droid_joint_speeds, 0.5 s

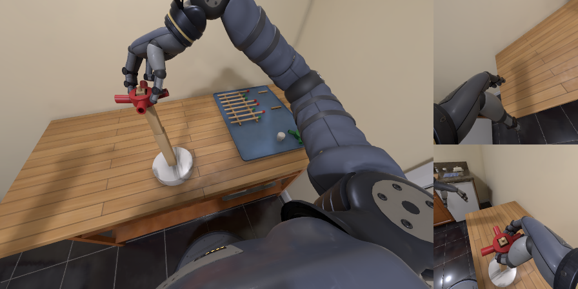R joints 85 35 -50 107 98 -77 49, 449 -6 326, -33 45 -83, 80 60 1, 48, tips 16 17 125, 21 79 125, 3 80 125, -10 40 66, -21 39 60. L joints 74 106 -50 127 93 -73 26, 380 420 234, 0 0 -100, -100 0 0, 96, tips 15 12 123, 21 -106 124, 4 -106 125, -13 -107 122, -28 -104 102. Torso joints 601. Base. Camera 119 -31 506, 56 -26 -78, -42 -91 0

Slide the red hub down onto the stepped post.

[-0.23, 0.08, -0.06, 0.15, -0.15, 0.15, -0.04, 0.66, 0.000, 0.000, 0.000, 0.000, 0.000, 0.000, 0.000, 0.000, 0.000, 0.000, 0.000, 0.000, 0.000, 0.000, 0.000, 0.00, 0.00, 0.00, 0.00, 0.00, 0.00, 0.00, 0.00, 0.000, 0.000, 0.000, 0.000, 0.000, 0.000, 0.000, 0.000, 0.000, 0.000, 0.000, 0.000, 0.000, 0.000, 0.000, 0.000, 0.000, 0.000, 0.000]
